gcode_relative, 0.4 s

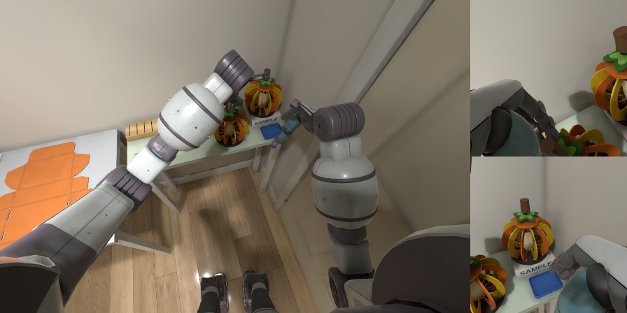R 537 -196 211, 12 46 -88, 88 -46 -12, 119, tips 21 -14 152, 30 130 154, 6 130 155. L 685 -16 206, -1 0 -100, -95 -30 0, 18, tips 22 -39 153, 34 -78 155, 9 -78 154. Base. Camera 115 -5 758, 51 -3 -86, -6 -100 0

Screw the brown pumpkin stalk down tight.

T2 G91 G1 X0.0 Y0.5 Z-4.8 A0.1 B-0.2 C-12.2 S2.2
T2 M100 (thumb) 0.1 -2.1 -0.5
T2 M100 (index) -0.1 2.5 -0.8
T2 M100 (middle) -0.8 3.0 -0.8
